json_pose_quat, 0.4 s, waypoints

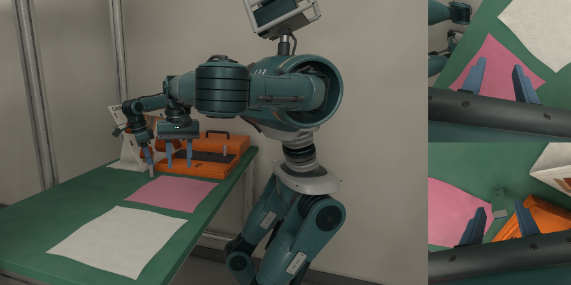R 484 -167 71, -22 -4 -97, 23 -97 -1, 44. L 363 134 150, -1 0 -100, 100 0 -1, 42. Base. Camera 359 868 389, -12 -96 -24, -99 12 0
{"right": {"position": [0.484, -0.167, 0.071], "rotation": [0.008, 0.987, 0.117, -0.112], "gripper": 0.044}, "left": {"position": [0.363, 0.134, 0.150], "rotation": [0.003, -0.709, -0.705, 0.002], "gripper": 0.042}, "base": [0.000, 0.000, 0.000]}

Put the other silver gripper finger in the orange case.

{"right": {"position": [0.478, -0.168, 0.044], "rotation": [0.008, 0.987, 0.114, -0.111]}, "left": {"position": [0.364, 0.133, 0.150]}}
